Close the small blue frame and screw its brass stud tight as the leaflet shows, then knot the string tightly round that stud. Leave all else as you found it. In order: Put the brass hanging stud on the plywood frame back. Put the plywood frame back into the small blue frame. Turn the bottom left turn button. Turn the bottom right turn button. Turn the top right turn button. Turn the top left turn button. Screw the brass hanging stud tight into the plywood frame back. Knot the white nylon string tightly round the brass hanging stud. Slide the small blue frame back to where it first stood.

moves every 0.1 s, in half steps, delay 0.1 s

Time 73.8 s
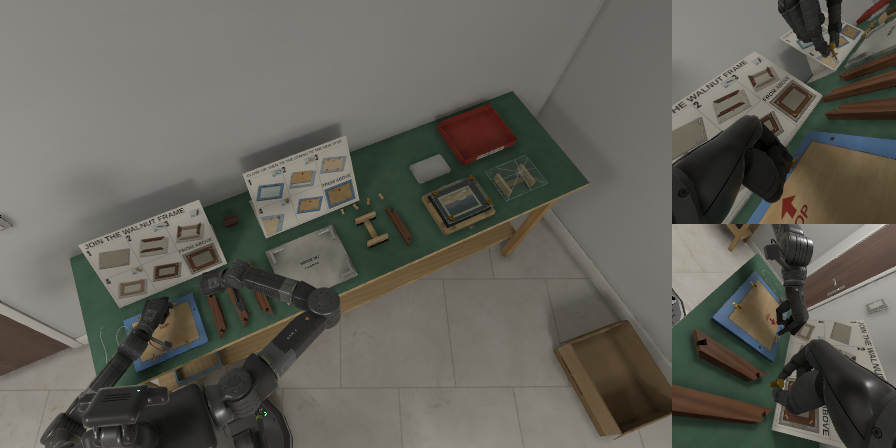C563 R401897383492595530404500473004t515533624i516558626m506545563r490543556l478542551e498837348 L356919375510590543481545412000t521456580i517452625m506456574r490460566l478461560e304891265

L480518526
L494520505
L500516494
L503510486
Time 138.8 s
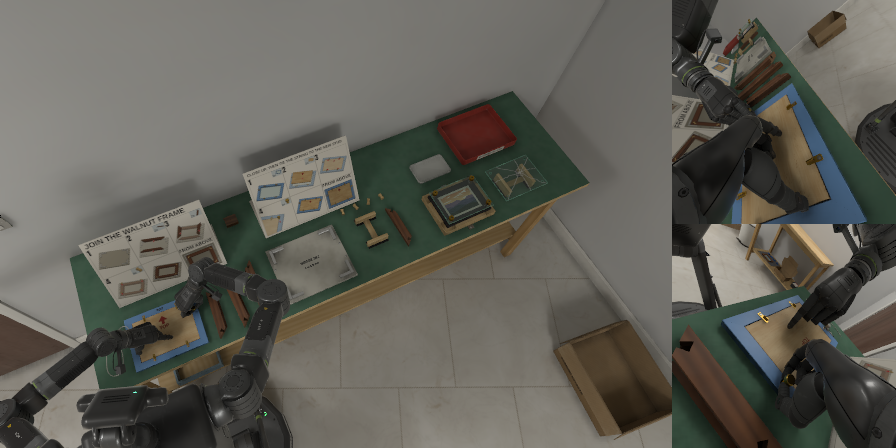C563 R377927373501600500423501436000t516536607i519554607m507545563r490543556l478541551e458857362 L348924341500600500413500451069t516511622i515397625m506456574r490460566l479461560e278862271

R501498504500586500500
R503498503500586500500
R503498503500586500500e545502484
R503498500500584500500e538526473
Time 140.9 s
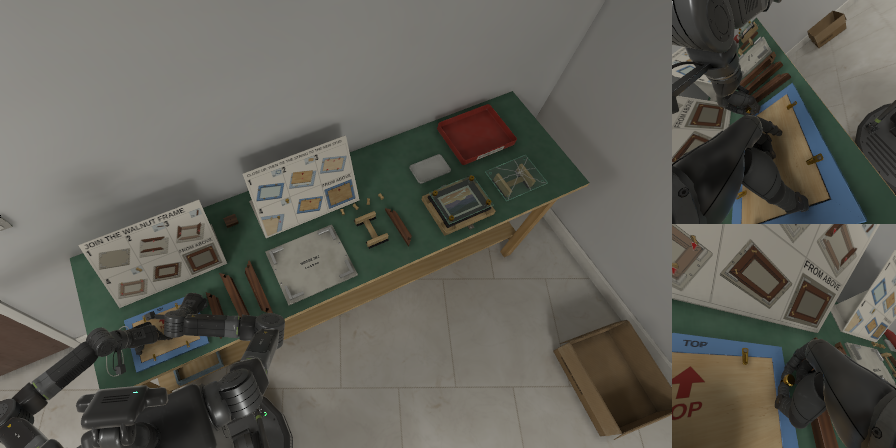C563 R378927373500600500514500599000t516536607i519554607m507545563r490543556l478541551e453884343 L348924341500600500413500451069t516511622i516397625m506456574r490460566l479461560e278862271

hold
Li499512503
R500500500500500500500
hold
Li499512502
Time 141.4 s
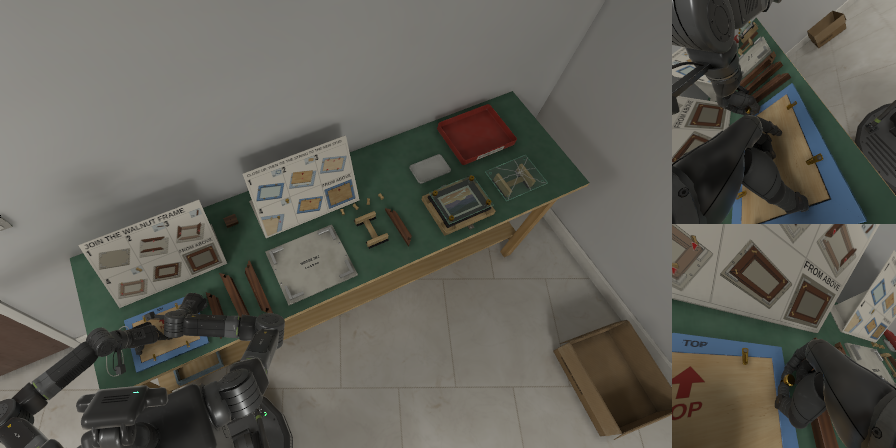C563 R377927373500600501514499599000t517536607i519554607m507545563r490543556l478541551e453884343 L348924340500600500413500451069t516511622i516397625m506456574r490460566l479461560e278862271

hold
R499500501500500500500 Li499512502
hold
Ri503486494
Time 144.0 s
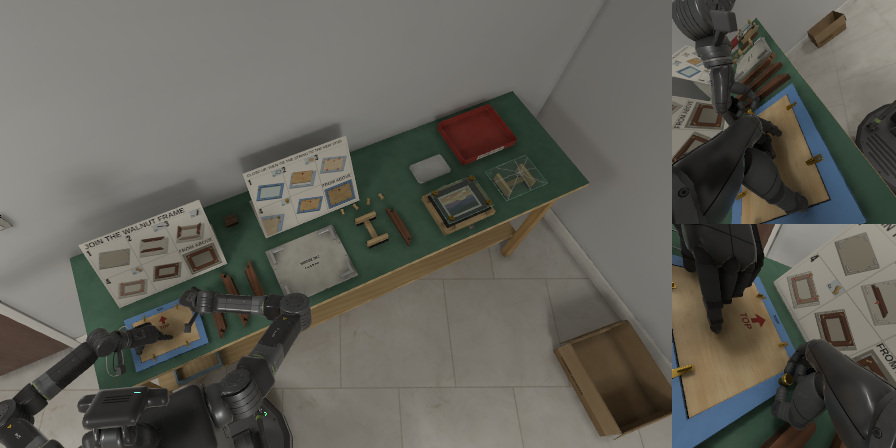C563 R378926374501600500408501540010t517529606i517565608m506543574r490540566l479539559e475861354 L348924340500600501413500451069t515511622i515397624m506456574r490460566l479461560e278862271

R497504500499422501500
R497502500499424499500m500501502
R497502497499418499500i500499500
R496502496499408499500
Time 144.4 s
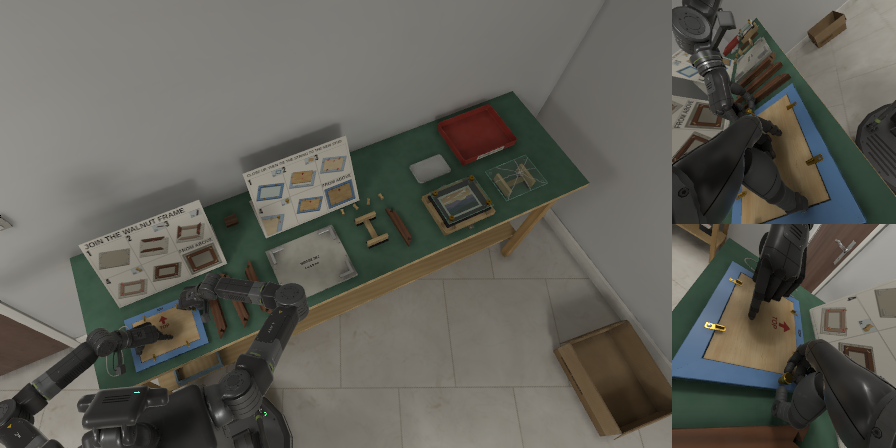C563 R377926374501600501401501489010t517529606i517565608m506544575r490540566l479539559e471855359 L348924340500600500413500451069t516511622i515397624m506456574r490460566l479461560e278862271

R496502496499398501500m500500501
R496502493499388501500
R497500494499394499500m500500501e402500514
R499500496499430499500m500501500
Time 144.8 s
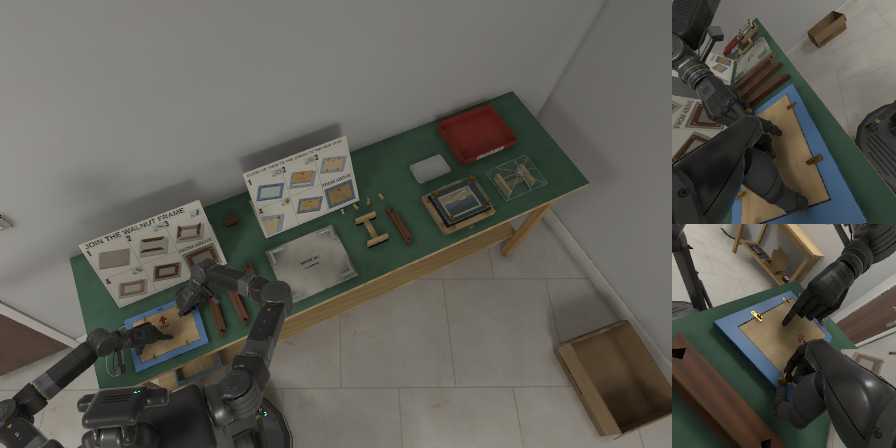C563 R377926374499600501428500431010t517529606i518565608m506544575r490540566l479539559e458858361 L348924340500600500413500451069t516511622i515397624m506456574r490460566l479461560e278862271

hold
R503500500500494500500
R503500500m500499500
hold
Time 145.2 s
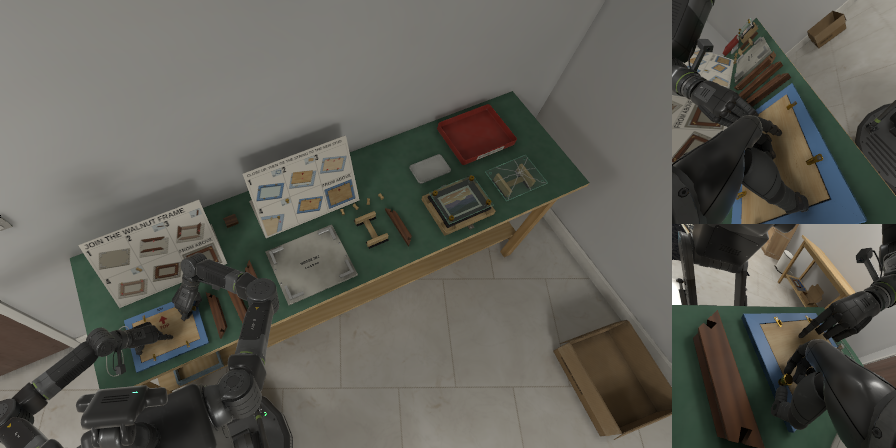C563 R376926373500600500453500412010t517529606i518565608m506544575r490540566l479539559e449857363 L348924340500600500413500451069t516511622i516397624m506456574r490460566l479461560e278862271

hold
Li499512503
Rm500499499
hold
hold
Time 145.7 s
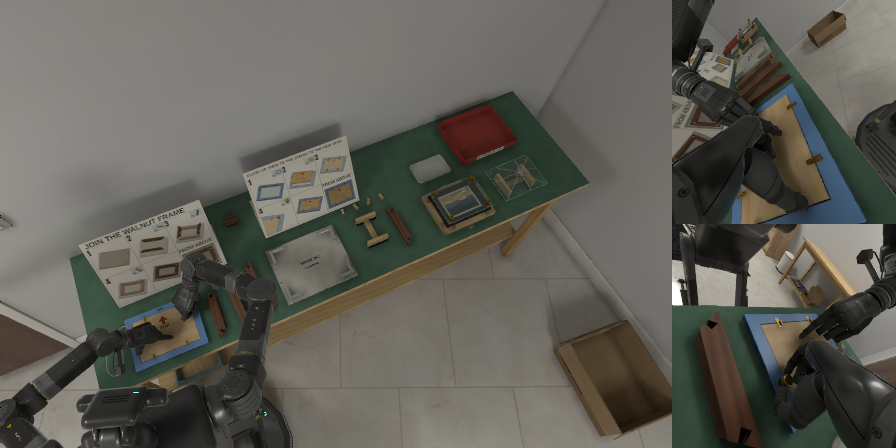C563 R376926373500600500453500412010t517529606i518564608m506543574r490540566l479539559e449857363 L348924340500600500413500451069t516511622i515397625m506456574r490460566l479461560e278862271

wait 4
Rt500501500i500499500
R501502499t500505500i500495500
Rm500500501
Rt501500500i500495500
Rt501498500i501495500
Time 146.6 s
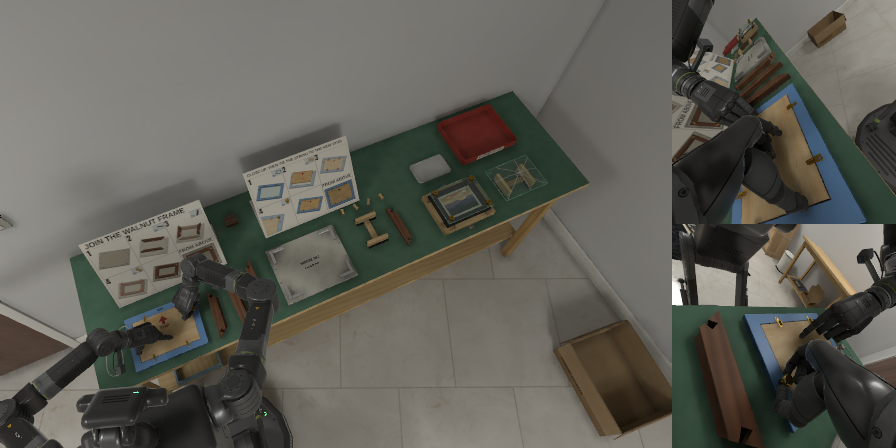C563 R377926373500600500453500412005t517532607i518560608m506543574r490540566l479539559e449857363 L348924340500600500413500451069t516511622i515397625m506456574r490460566l479461560e278862271

Ri500495500
Rt500504498i501497498m500501500
Rt501511495i502491494m500501498r500501498l500500498
Rt501517491i503486490m500500497r500500497l501500497
Rt502517491i503485490m500500497r500500497
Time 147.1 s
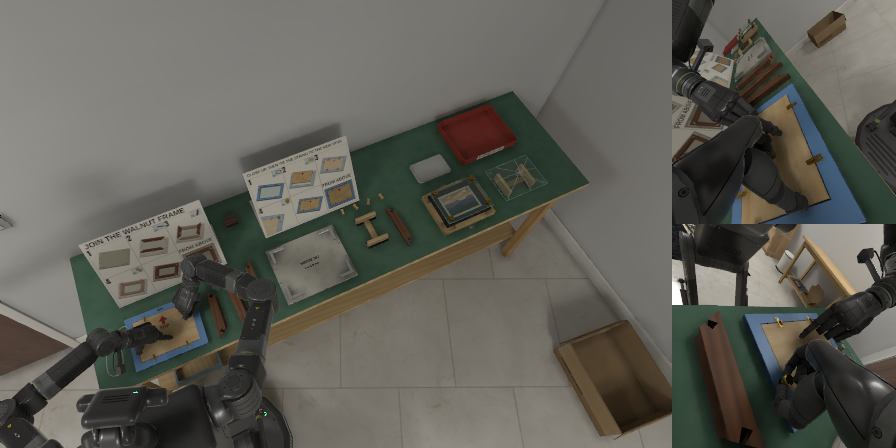C563 R377927373500600500453500412003t518533606i519556607m506544572r490540565l478539558e449857363 L348924340500600500413500451069t516511622i515397625m506456574r490460566l479461560e278862271

R501498499t502519490i503485490m500500497r500500497l501501498
Rm500500497r500500497l500500498
Ri503486492m500500497r500500497l500500498
Rt502518489m500500497r500500497l500500498
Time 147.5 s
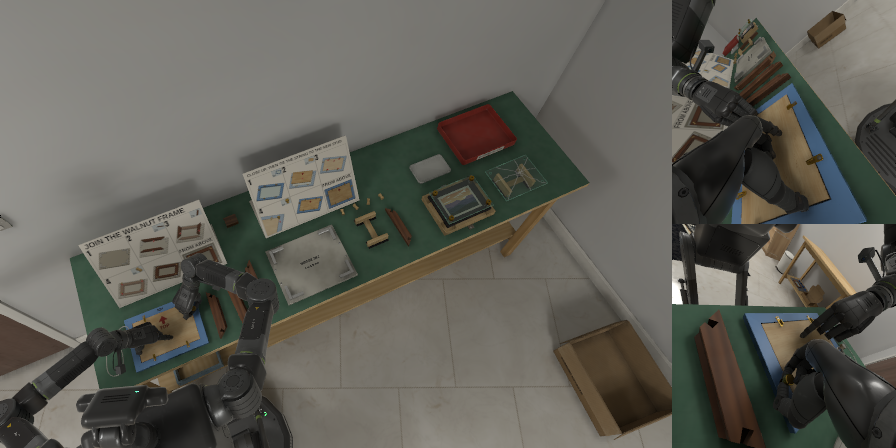C563 R377927373500600500453500412000t518535606i519554606m506544567r490540561l479540555e449857362 L348924340500600500413500451069t516511622i515397625m506456574r490460566l479461560e278862271

hold
Ri503485491m500500497r500501497l500501498
R501498499
hold
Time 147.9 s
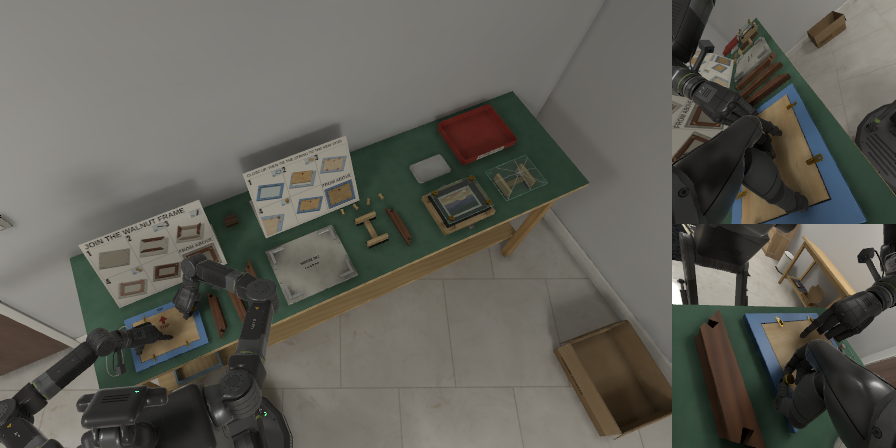C563 R377927373500600500453500412000t518536606i519554606m506544564r490541558l479540553e449857362 L348924340500600500413500451069t516511622i515397625m506456574r490460566l479461560e278862271

Rt502518488m500501499r499501499l500501499
Rt502516490i503487493m500501500
Rt502513492i502490495m500500501r500502500
Rt502512493i502490496m500499502r500501501l501500501
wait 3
Rt502514492i502489495m500500501
hold
R501498499501502499500t502515491
R503498500501528499500t501513492i501490496
R503498500503558500500t501510494i501493498r500500501l500499501 Li498512502
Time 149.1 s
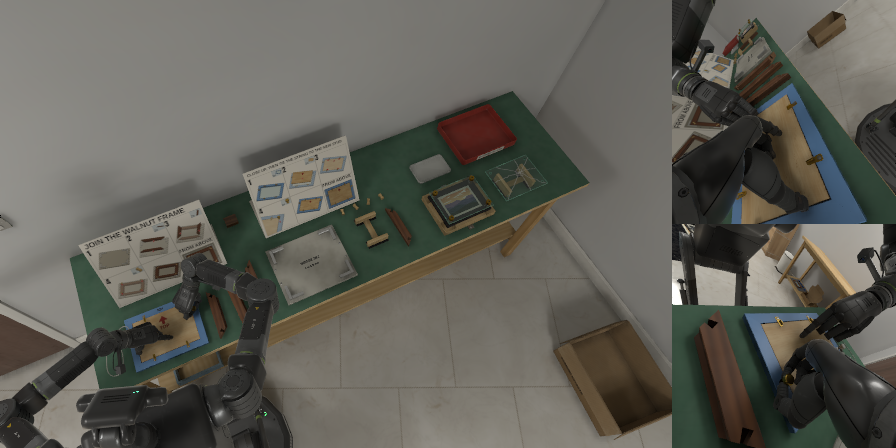C563 R376927373500600500451500413000t518535607i520554607m506544565r490543558l479541552e451857362 L348924340500600500413500451069t516511622i516397625m506456574r490460566l479461560e278862271

R503498500501578501500e578496491
R503498500501584501500t502512493i497493497m500500501r500499501
R503498503500584500500
R503500506501586499500t505513492i501491496
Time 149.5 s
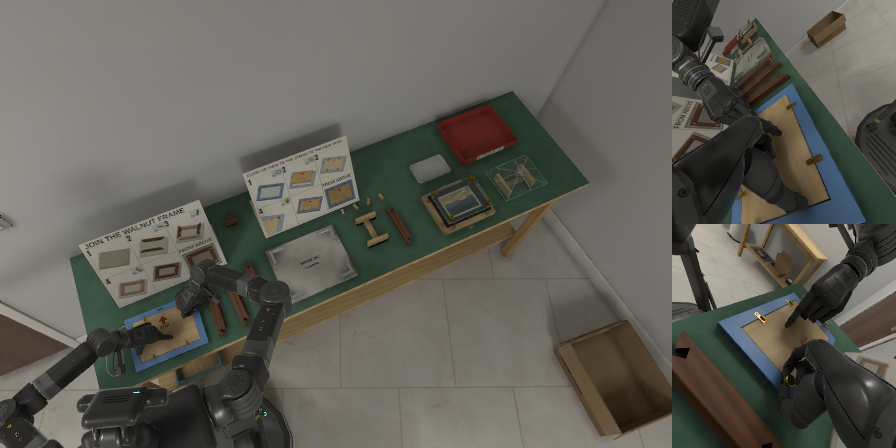C563 R377927373501600500416501446000t514535607i519554607m506544566r490542559l478541553e464857360 L348924340500600500413500451069t515511622i515397624m506456574r490460566l479461560e278862271

R503500506501586499500t506514491
R503500503501586501500e549502482
R503500503501584501500t506515490i502490495e542530469
R504500502501584501500 Li500512503
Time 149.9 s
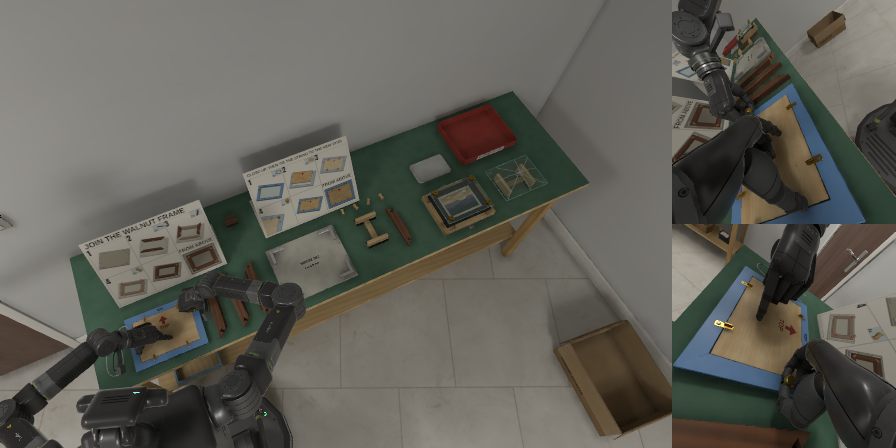C563 R377927373501600500400501492000t514535607i519554607m506544566r490542559l478540553e471856358 L348924340500600500413500451069t515511622i515397624m506456574r490460566l479461560e278862271

R504500502500586500500t506516489i502489495m500500499r500501499
R504498502500586500500
R504498502501588499500t506517488i502487494r500501499l500501499
R504498502503586500500
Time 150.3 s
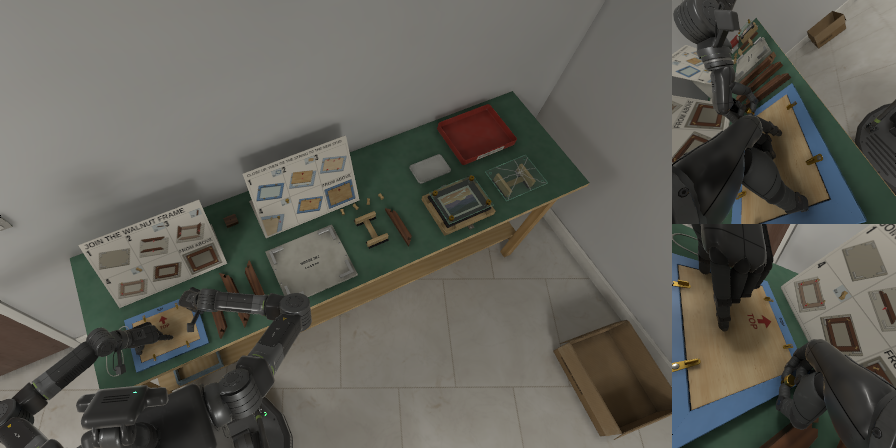C563 R377927373501600499414501552000t515536607i519554607m506544565r490542558l478541553e475867351 L348924340500600500413500451069t516511622i515397625m506456574r490460566l479461560e278862271

R504498502503586500500t506518487i502486493m500501499r500500499
R503498500500586500500
R504498499499586499500t507519486i502485492m500500499r500500499l500500499
R504498499499586499500
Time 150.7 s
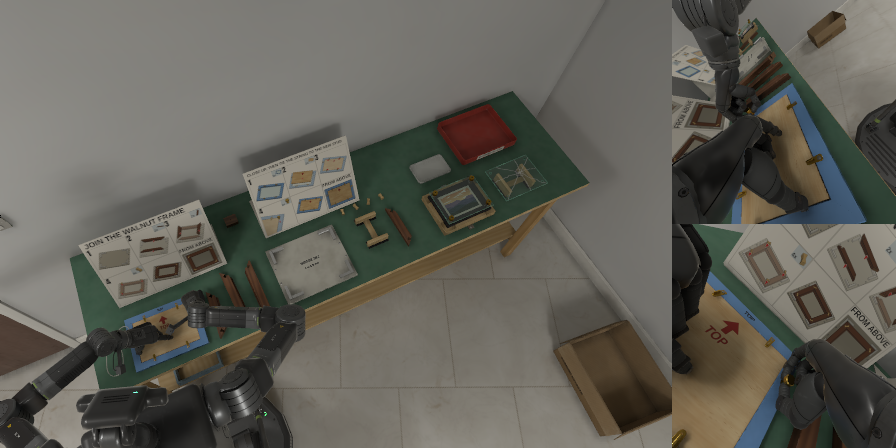C563 R377927373500600500449500586000t515536607i520554607m506545564r490542557l478541552e469875347 L348924340500600500413500451069t516511622i515397625m506456574r490460566l479461560e278862271

R504498499499586499500t506520485m500500499r500501499e427544480
R503498497500582500500
R503498497500558497500
R503498497499528499500
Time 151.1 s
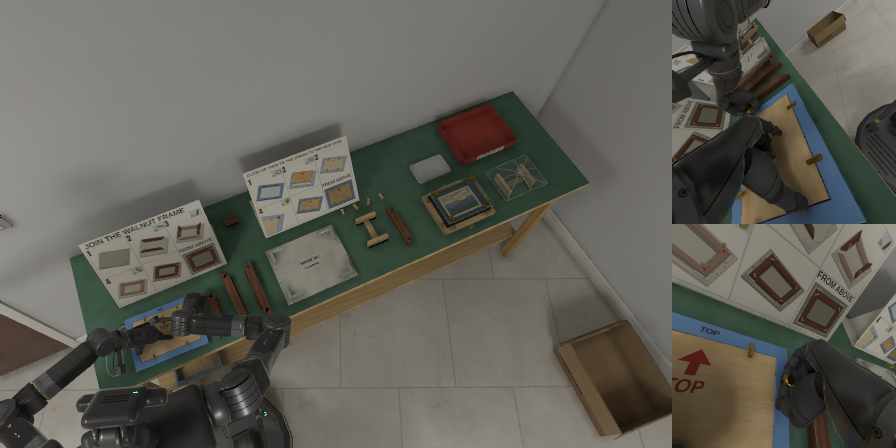C563 R378927373499600500502500600000t515536607i519554607m506545563r490543557l478541551e457884343 L348924340500600500413500451069t516511622i516397625m506456574r490460566l479461560e278862271

hold
hold
hold
hold
Li498512502
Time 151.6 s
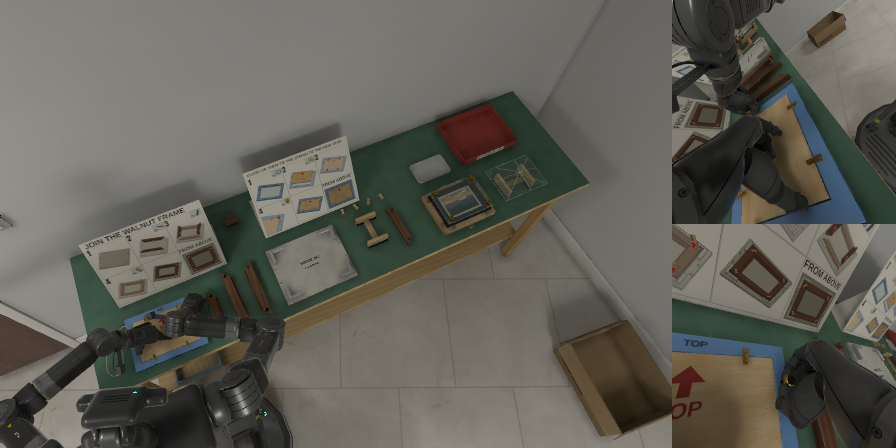C563 R378927373500600500513500599000t515536607i519554607m506545563r490543556l478541551e453885342 L348924340500600500413500451069t516511622i516397625m506456574r490460566l479461560e278862271

Rt507520484m500500499
R500500500500500500500
hold
Rt506520485i502486493
Rt506518488i502489496m500500501
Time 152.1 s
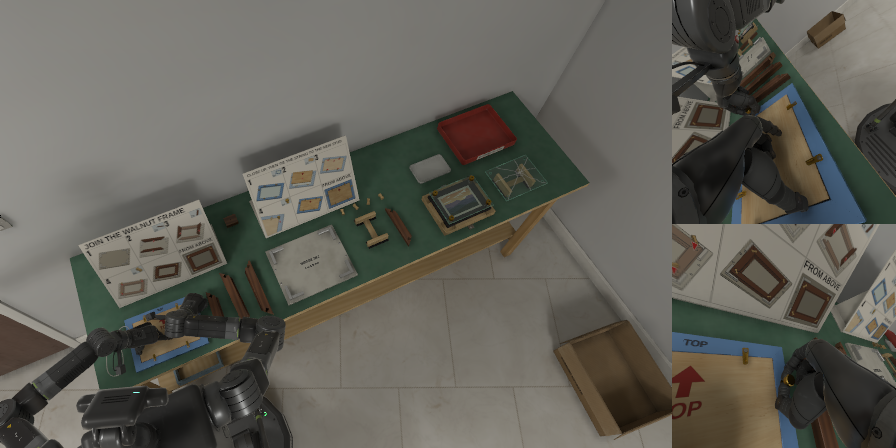C563 R378927373500600501513499599000t516536607i519554607m507545562r490543556l478541551e453885342 L348924340500600500413500451069t515511622i515397624m506456574r490460566l479461560e278862271

R499500501500500500500t506515490i501491497m500500502r500499501
Rt505512492i501493498m500500503l501500501
Rt504509494i501495499m500499503r500499502l501499502
Rt503506497i500497500m500499503r500499503l501499503
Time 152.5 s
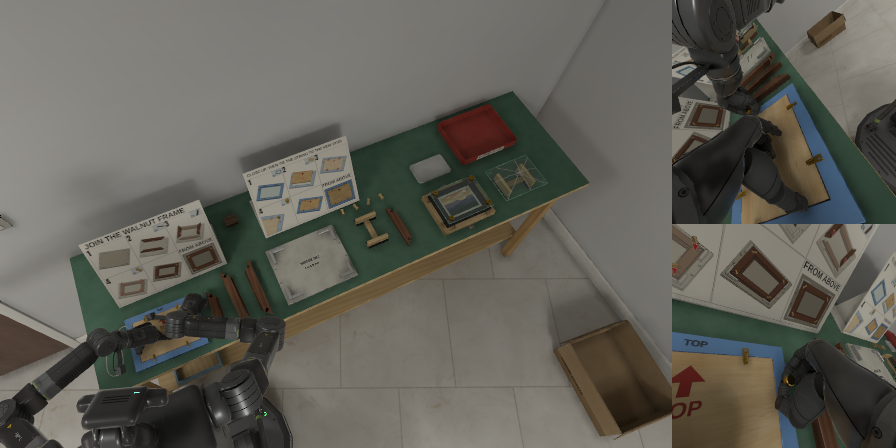C563 R378927373499600501513499599000t516536607i519554607m507545565r490542557l478541552e453885342 L348924340500600500413500451069t515511622i515397624m506456574r490460566l479461560e278862271

Rm500500502l500500502
Rt501503499i500499500m500501500r500500499l500501500
Rt500500499i500501500m500500498l500500498
Rt500499499m500500498l500500499
Rt500498499i500502500m500500499l500500499
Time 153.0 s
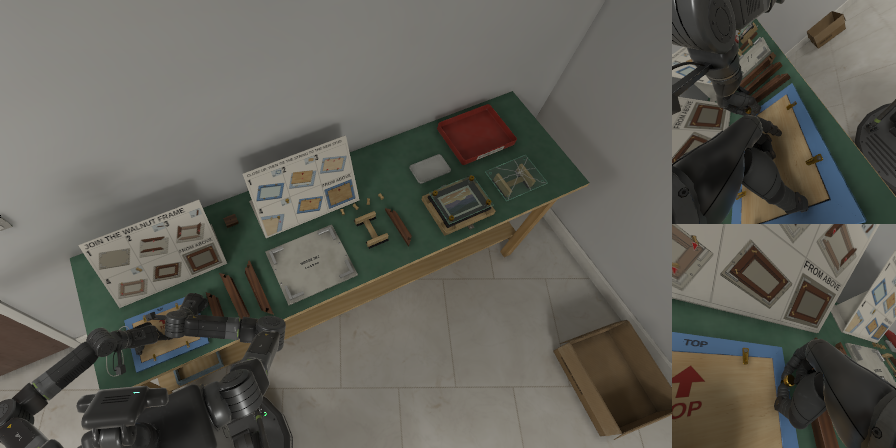C563 R378927373500600501513499599000t516534607i519554606m507544565r490542558l478541553e453886342 L348924340500600500413500451069t515511622i515397624m506456574r490460566l479461560e278862271

Rt500498500i499503501 Li499512502
Rt500496500i499506501m500500501
Rt500494500i498511501m500501503r500499504l501498502
Rt501497499i498512501m500500504l501498503 Li500512503
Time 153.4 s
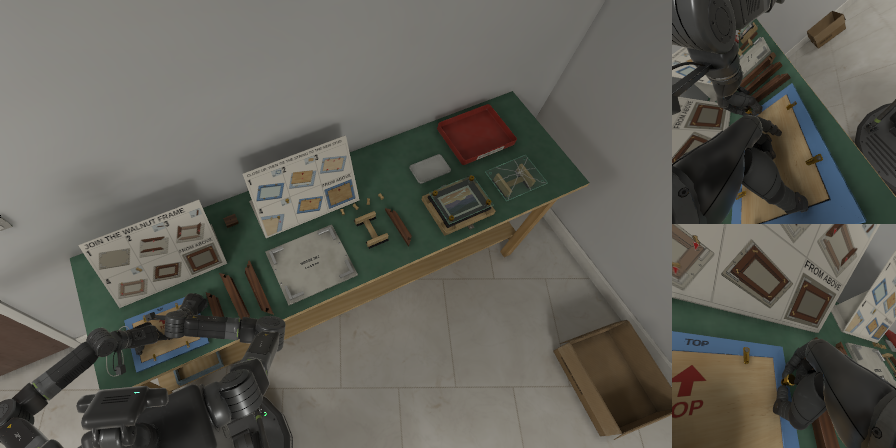C563 R377927373500600501513499599006t516530607i519558607m507544566r490542558l478541553e453886342 L348924340500600500413500451069t515511622i515397624m506456574r490460566l479461560e278862271

Rm500499507l501498503
R500500503500498500500t501501500i500501501r500500502l500500502
R501500501496466498500i500498500m500500503r500500502l500500502
R501502501496424498500m499500504
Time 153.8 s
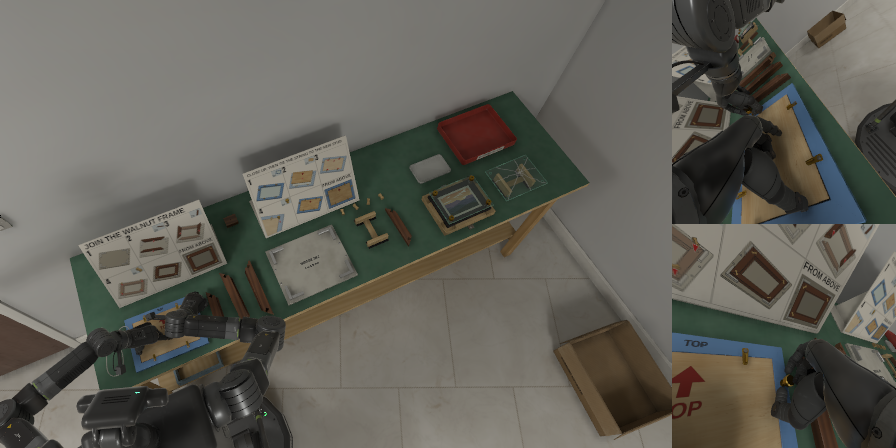C563 R378927373500600501511499599012t517528606i517567608m507543571r490541563l479539556e453885342 L348924340500600500413500451069t515511622i515397624m506456574r490460566l479461560e278862271

R501502501499392499500r500500502l500500502e595444530
R499502501500380500500i500499500m499501505
R497502500499382501500r500500502l500500502
R496502498497384500500m500501504
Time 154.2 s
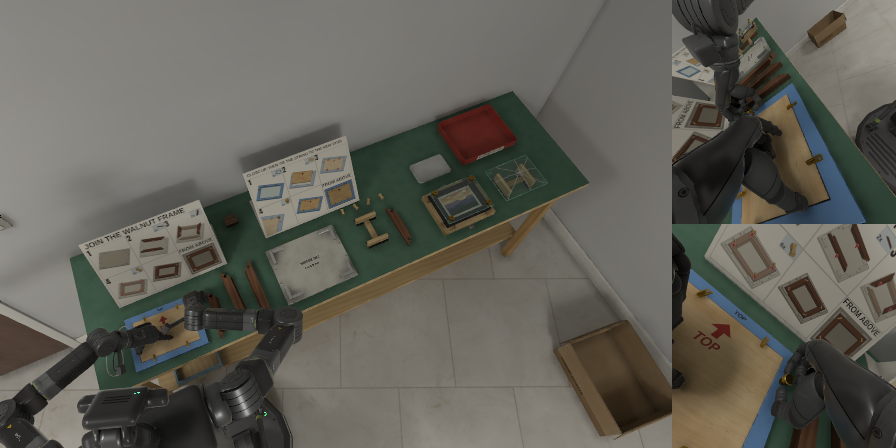C563 R378926374501600500445500584010t517529607i517565608m506543573r490541565l478539558e468876347 L348924340500600500413500451069t515511622i515397624m506456574r490460566l479461560e278862271

R496502498499392501500e532418541
R494504500499406501500
R496504498499414501500
R496504498497418500500m500501504
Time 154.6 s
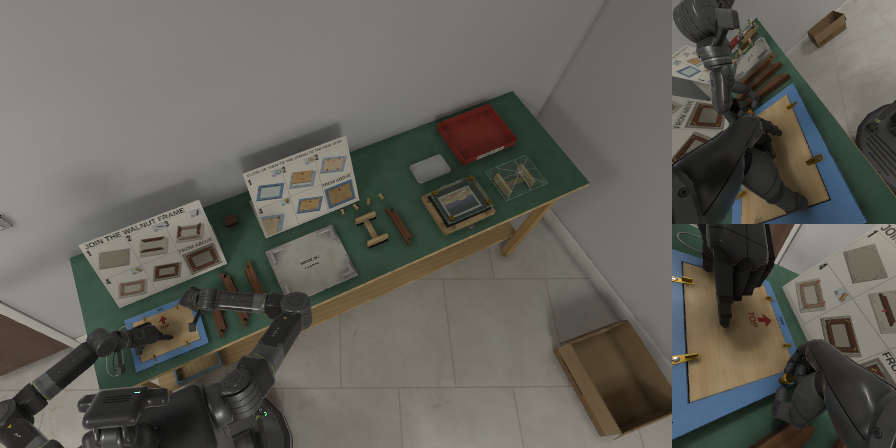C563 R378926374501600501405501530010t517529607i517565608m506543574r490541566l478539559e475862354 L348924340500600500413500451069t516511622i516397624m506456574r490460566l479461560e278862271

R496504498497420500500
R494504497499420501500m501502503
R496502496499410501500
R497502494499400499500
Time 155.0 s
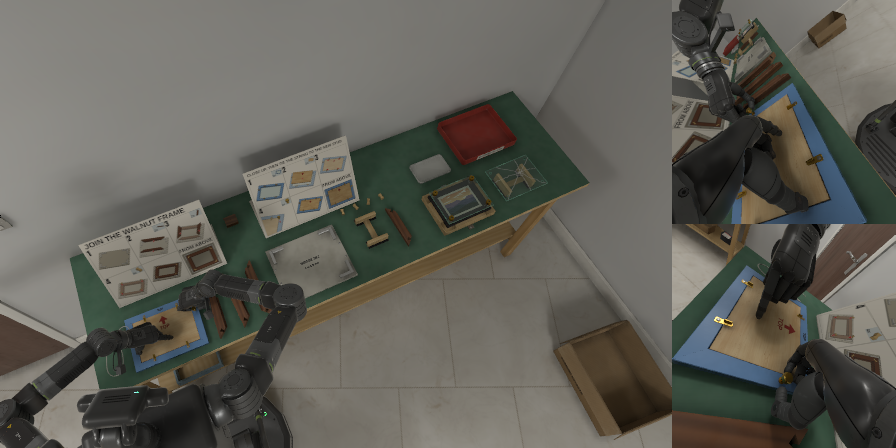C563 R377927374500600501405501469011t517529607i517565608m507544576r490541566l478539559e469857359 L348924340500600500413500451069t516511622i516397624m506456574r490460566l479461560e278862271

R496500493499390499500m500500501
R496500493499384499500 Li499511502
R497500494497408500500m499500500
R499500496499450499500m500500499
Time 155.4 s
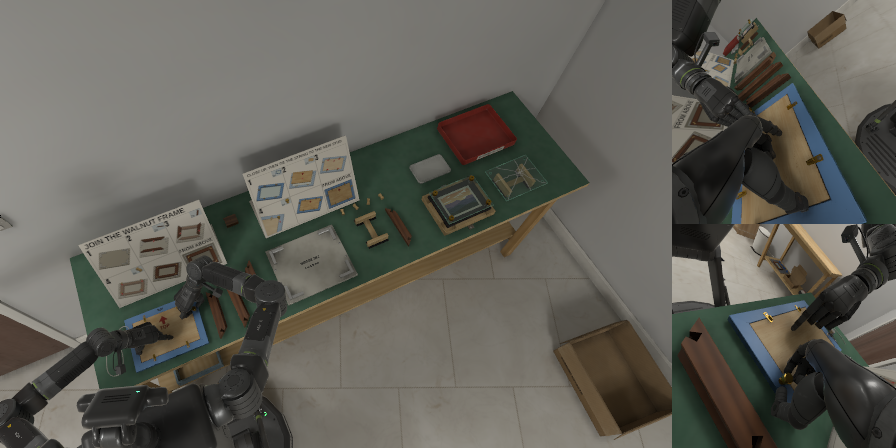C563 R377926373500600501442500418011t517529607i518565608m507544576r490541566l478539559e456858361 L348924340500600500413500451069t516511622i516397624m506456574r490460566l479461560e278862271

R501500499m500500499
Rm500499499
hold
Rm499499499 Li498512502
hold
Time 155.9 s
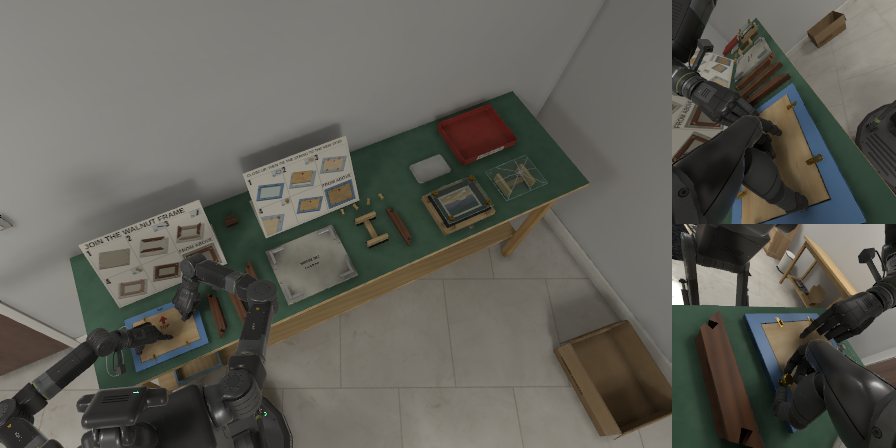C563 R376927373500600500453500412010t517529607i518565608m506544575r490541566l478539559e449858362 L348924340500600500413500451069t516511622i516397624m506456574r490460566l479461560e278862271

Rm500499499 Li498512503
Rm500499499
hold
hold
Rm500500499
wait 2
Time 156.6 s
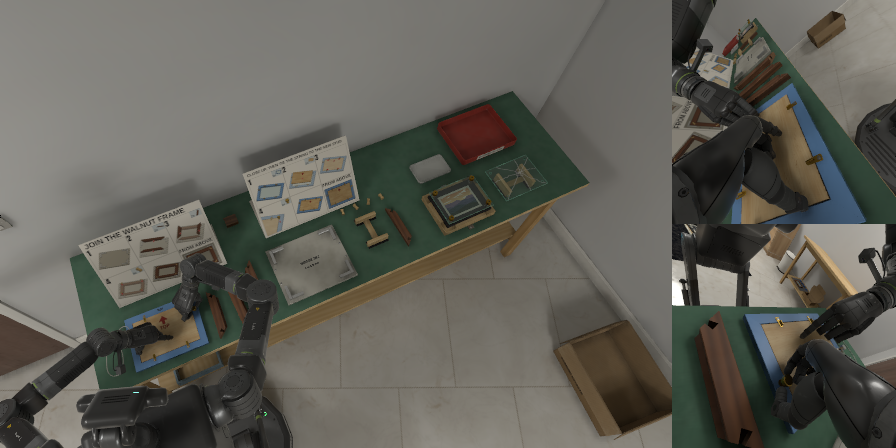C563 R377926373501600500453501412010t517529607i518565608m506544574r490541566l478539559e449858362 L348924340500600500413500451069t516511622i515397625m506456574r490460566l479461560e278862271

R501502501t500504500i500497500
Rt500505500i500495500m500500501
R501502499
Rt501498500i501495500
Ri501495500
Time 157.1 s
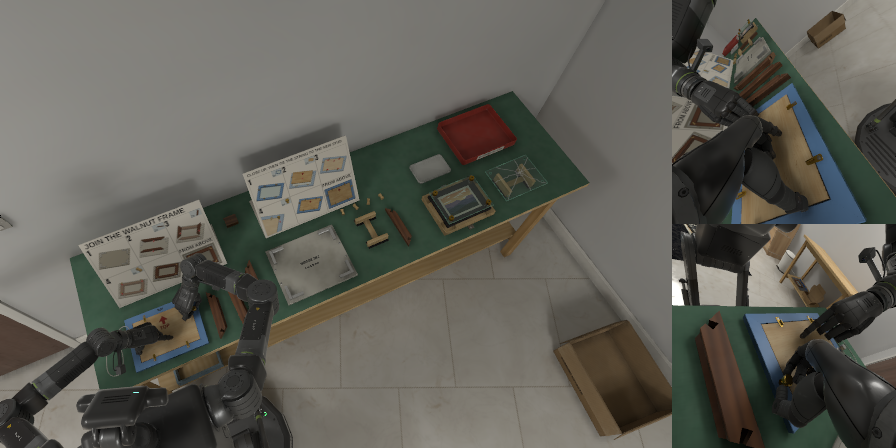C563 R377926373501600501453501412006t517532607i518560608m506544574r490541566l478539559e449858362 L348924340500600500413500451069t516511622i515397625m506456574r490460566l479461560e278862271

Rt500499499i500495500
hold
Rt500507497i501494496m500500499r500500499l500500499 Li499512502
Rt501514494i502488492m500500497r500500497l501500497
R501502501t502518491i504485489
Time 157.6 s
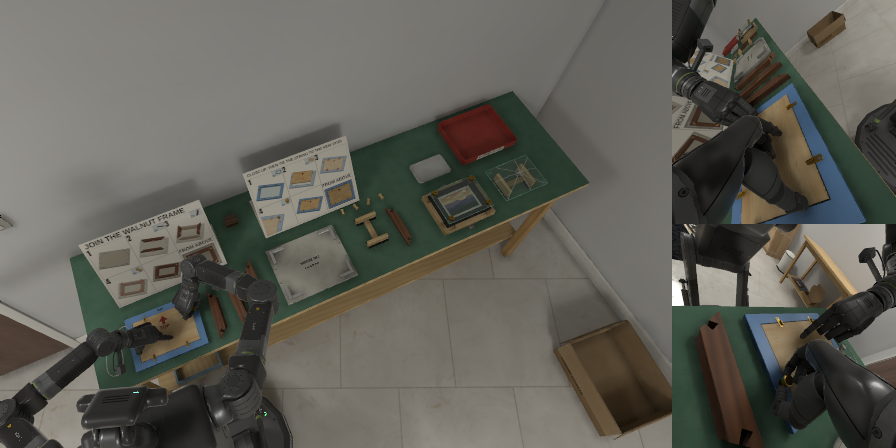C563 R377927373501600501453501412003t518532606i519555608m506544572r490541565l478539559e449858362 L348924340500600500413500451069t516511622i515397624m506456574r490460566l479461560e278862271

Ri501485489m500500497r499500497l501501497
Rt502518490i499484489m500500497r499500497l501501497
R500498503t503518489i503483489m500500497r500500497
Rr500500497l500500498
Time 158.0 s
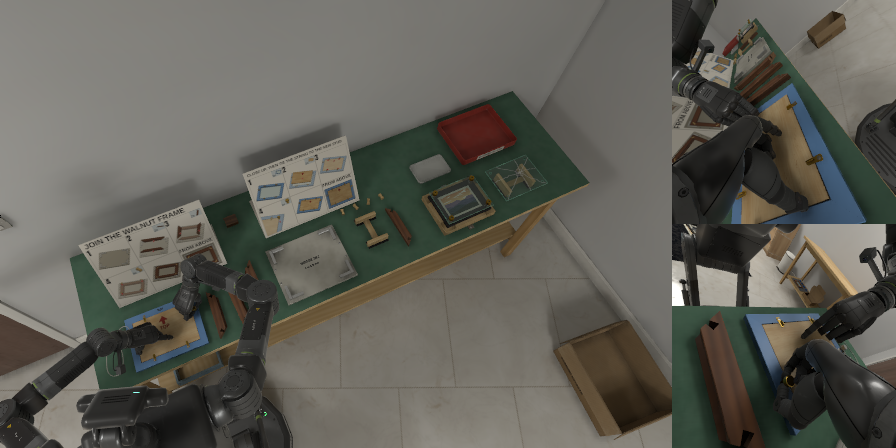C563 R377927372501600500453500412001t517534606i519555607m506544568r490541562l479540555e449859362 L348924340500600500413500451069t516511622i515397624m506456574r490460566l479461560e278862271

Rm500500497r500501497l500500498
hold
Rm500501497r500501498l500501498
hold
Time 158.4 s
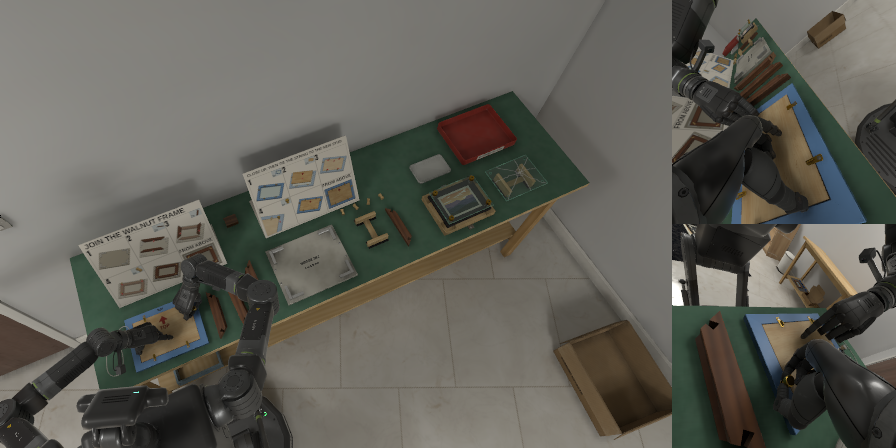C563 R377927372500600500453500412000t517534606i519555608m506544564r490541558l479540552e449859362 L348924340500600500413500451069t516511622i515397624m506456574r490460566l479461560e278862271

R500500503
Rr500501499l500501499
hold
Rt503514492i503486492l500501500
Rt502511494i502489494m500500501
Rt502508495i502492496m500499502r500500501l501500502
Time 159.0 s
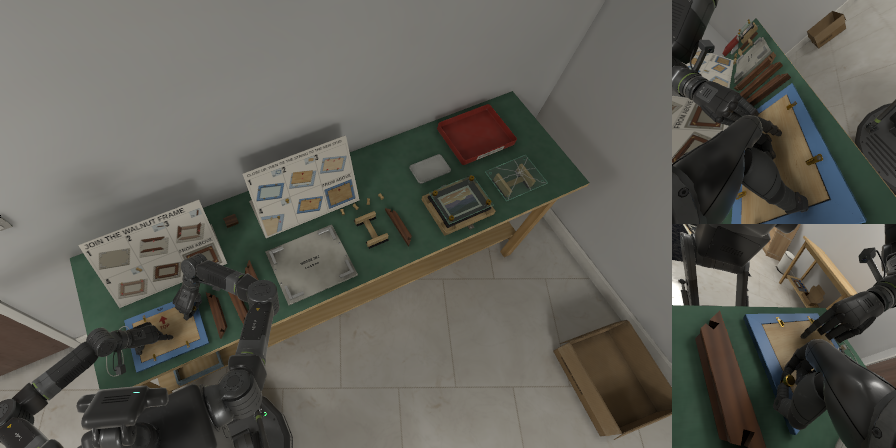C563 R377927373500600500453500412000t518535606i519554608m506545563r490542556l478542551e449859362 L348924340500600500413500451069t516511622i515397624m506456574r490460566l479461560e278862271

Rt501505497i500495498m500499503r500499502l501499502
Rt501503498i499497499m500499504r500499503l501499503
Rm500500504r500499503l500499503 Li500512503
Rm500500503r500499503l500499503
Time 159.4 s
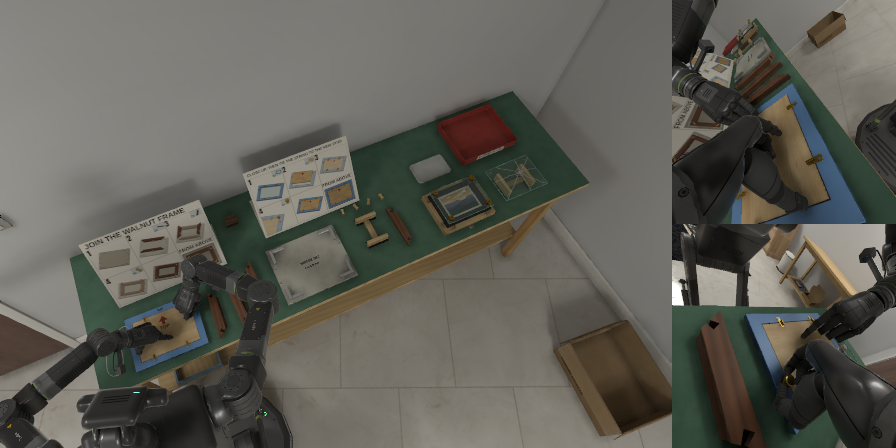C563 R377927373500600500453500412000t518534607i519555608m506544567r490541559l479541554e449859362 L348924340500600500413500451069t516511622i515397624m506456574r490460566l479461560e278862271

Rt500503498m500500503
R499500501501522501500e524496500
R499498501501554501500
R500498503500576500500
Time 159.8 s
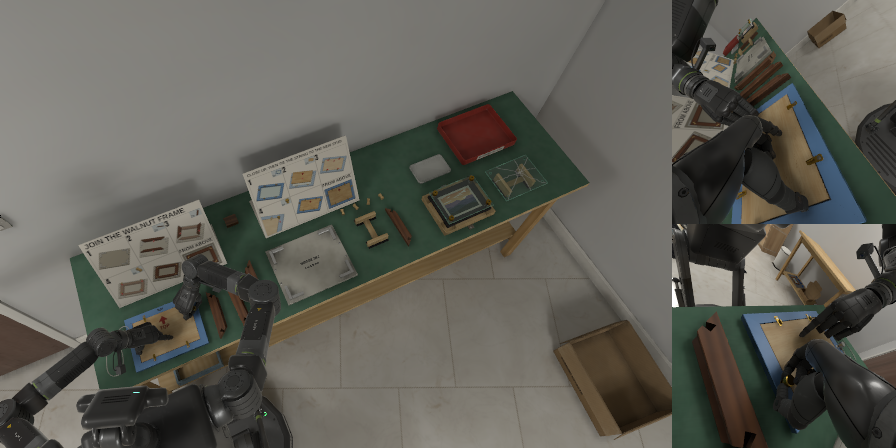C563 R377927373500600501446501416000t517534607i519555608m506544569r490541562l479540556e451858362 L348924340500600500413500451069t516511622i516397625m506456574r490460566l479461560e278862271

R500500503500584500500
R501500504500584500500e573490488
R503500503500584500500
R503500503500584500500
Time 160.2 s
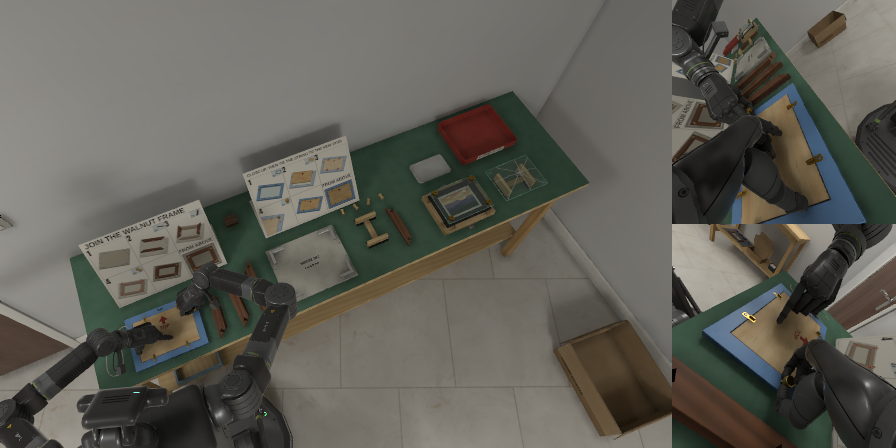C563 R377927373501600500407501462001t517534607i519555608m506544569r490541562l479540556e467857359 L348924340500600500413500451069t516511622i516397625m506456574r490460566l479461560e278862271

R503500503501582501500 Li499512502
R503500500501580501500i501495497r500500501e539514478
R503500500500580500500
R504502499499582501500t502505497
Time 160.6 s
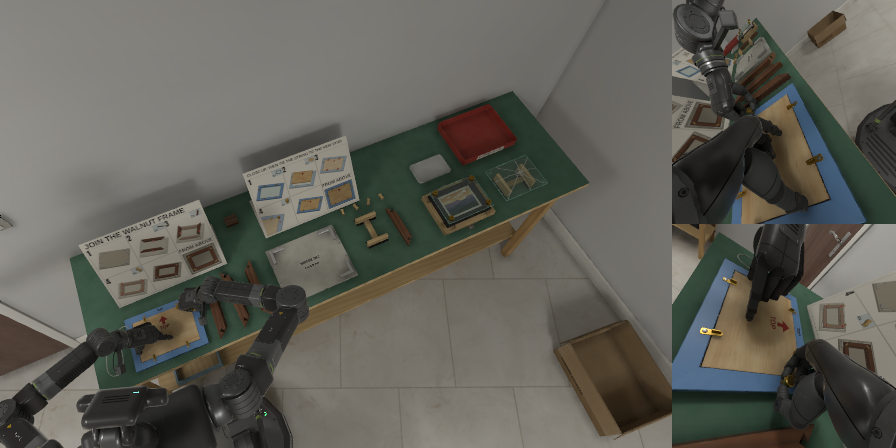C563 R377927373501600500400501508001t517534607i519555608m506544569r490541562l479540556e473857357 L348924340500600500413500451069t516511622i516397624m506456574r490460566l479461560e278862271

R504502499500584500500
R504502499500586500500t501508496i501492496m500499500r499500499
R504500502500586500500
R506500500500586500500t501508495i501491495r500501499l500500499
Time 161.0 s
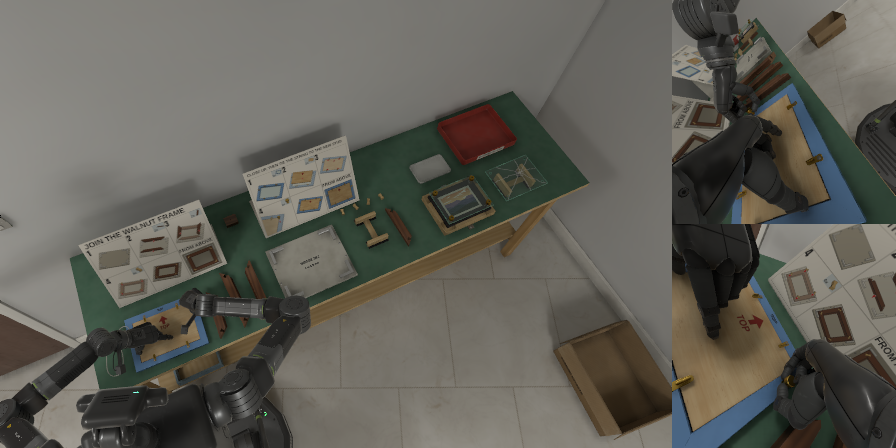C563 R377927373500600499419501559000t517534607i519554609m506544568r490541562l479540556e475865352 L348924340500600500413500451069t516511622i516397624m506456574r490460566l479461560e278862271

R506500500501586499500
R507500502501586499500t502509495i502491494m501500500r500501499
R507500502501586499500
R508500500499586499500e433544480 Li498512503
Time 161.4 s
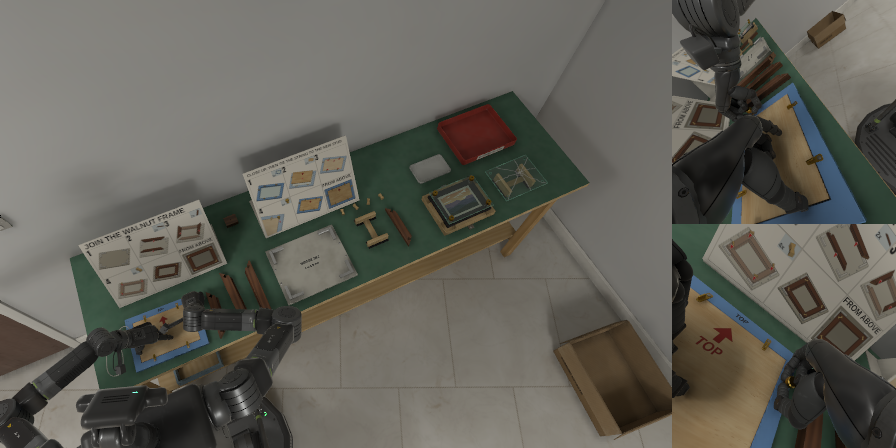C563 R377927373500600500462500593000t517535607i519552608m507544567r490542561l478540555e468876347 L348924340500600500413500451069t516511622i516397624m506456574r490460566l479461560e279862272

R507500499499586499500t501505497i501495497m499500501r500500499
R506500497499570499500t501503498i501497498m499500502r500499500
R506500497500540497500t501505498i501496498r500499501l501500501
R506500497 Li498512502
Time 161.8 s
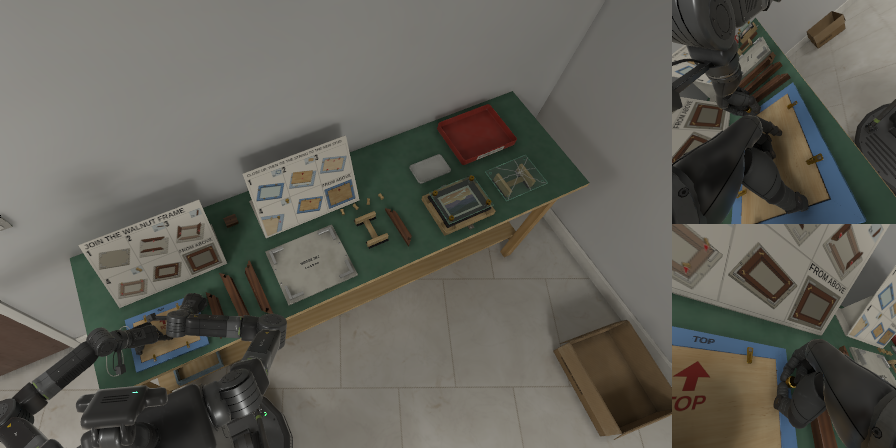C563 R377927373500600500512500599000t518536607i520552608m506545567r490541561l478540555e453885342 L348924340500600500413500451068t516510623i516397625m506456574r490460566l479461560e279862272

Rt500507496i500494496m500499502
R506500497500502500500
Rt501508495i502493495
hold
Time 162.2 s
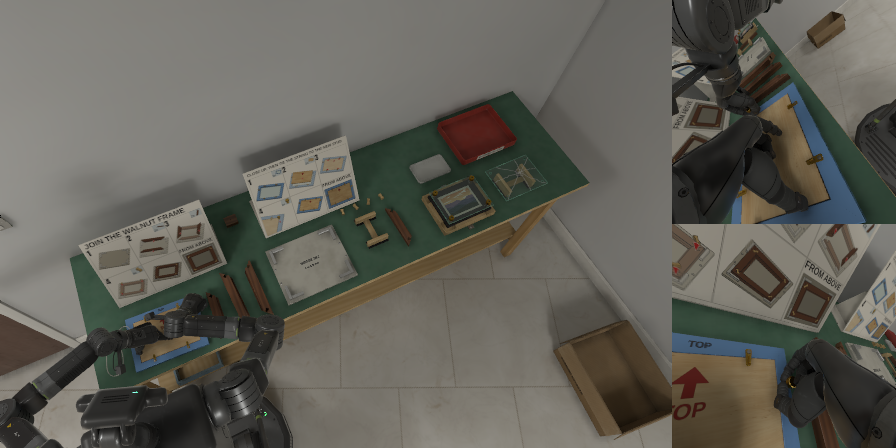C563 R377927373500600500514500599000t518536607i519551608m506544568r490541562l479540556e453885342 L348924340500600500413500451069t516510622i516397624m506456574r490460566l479461560e279862272

Rt501509495i501493495m500500501r500501499l500500499 Li497512502
R503500500t500510495
Rt500511494
Ri498494496m500499500r500500499
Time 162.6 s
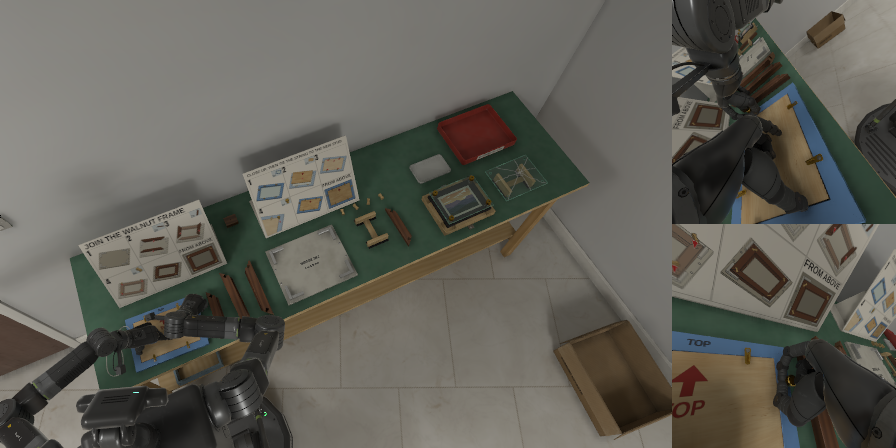C563 R378927373500600500514500599000t519538607i524548607m506544567r490541561l479540555e453885342 L348924340500600500413500451069t515510622i515397624m506456574r490460566l479461560e279862272

Rt499507496i497496497
Rt499505497i498498498m500499501r500500501
Rm500500503l500500501
Rt500507496i500497497
Ri501495497
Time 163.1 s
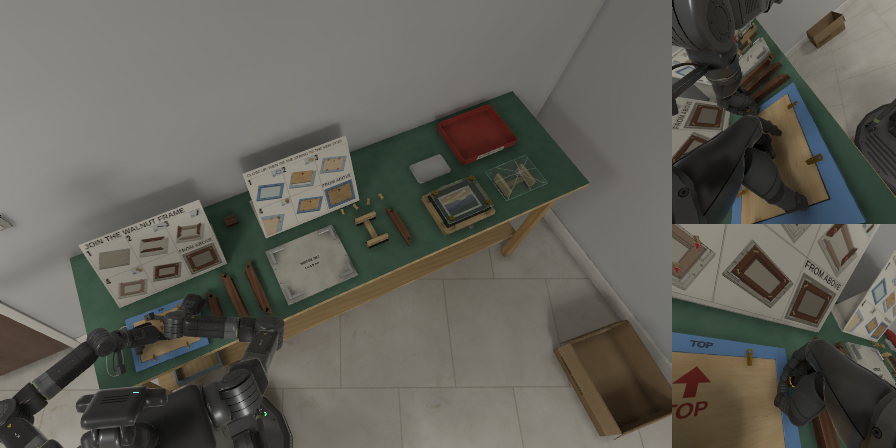C563 R377927373500600500514500599000t518538607i519550608m506544567r490541561l478540556e453885342 L348924340500600500413500451068t515510623i515397624m506456574r490460566l479461560e279862272

Rt501508495i501495496m500500502
Li499512503
Rt501509495i501494496m500500501r500500499l501500499
Rt501510494i502494495
Ri502493495
